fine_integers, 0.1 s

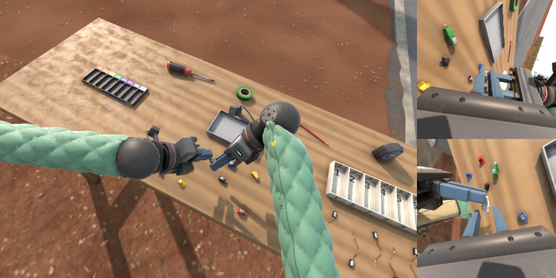R 902 -224 77, -37 44 -82, 88 -12 -46, 29. L 905 -184 84, 65 -50 -57, 37 -45 82, 10. Camera 628 -258 621, 52 14 -85, 43 -90 11
90167,-22426,7708,-19848,-15694,300,2885,90507,-18398,8425,20689,8557,5878,950

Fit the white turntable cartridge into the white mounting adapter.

90443,-24098,8717,-19849,-15690,302,2885,90650,-18389,8351,20660,8723,5782,50
